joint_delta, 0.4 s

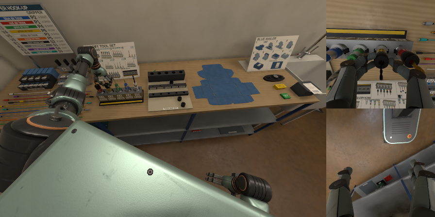R joints -36 10 135 8 -98 -83, 226 -257 47, 1 0 -100, 1 100 0, 126, tips 0 -75 146, 12 74 147, -12 74 147. L joints 32 51 55 42 -97 -88, 477 649 169, 0 0 -100, -48 88 0, 26, tips 0 25 145, 12 -17 146, -12 -19 146. Torso joints 869. Base. Head 24 57. Camera 115 31 738, 50 23 -84, 41 -91 0

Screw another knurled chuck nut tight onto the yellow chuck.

R501500500500500500500t500500500i500500500m500500500 L492503507506502010485t500476490i500517493m500520492 B500500500 E500500
